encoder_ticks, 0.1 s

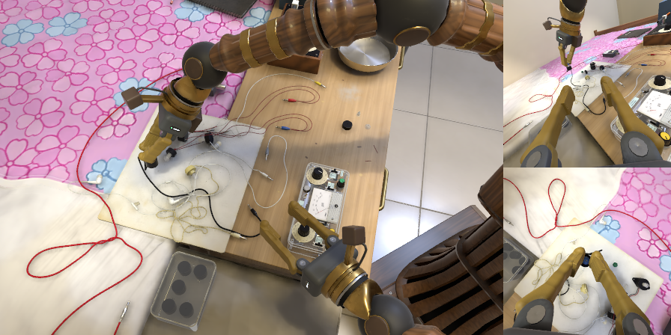R joints 121 13 -29 63 59 -31 138, 663 -501 111, 60 -8 -79, -34 -93 -16, 9. L joints 86 -1 73 67 44 -16 40, 526 -253 128, 18 -98 -12, -98 -16 -11, 45. Torso joints 126. Camera 703 -27 731, -26 -47 -84, -88 48 0
3422,2199,1714,2770,2716,1694,3622,9,3032,2035,2879,2807,2545,1871,2503,45,126

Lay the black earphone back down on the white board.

3321,2160,1647,2687,2698,1742,3724,7,3032,2035,2879,2806,2545,1870,2504,45,126
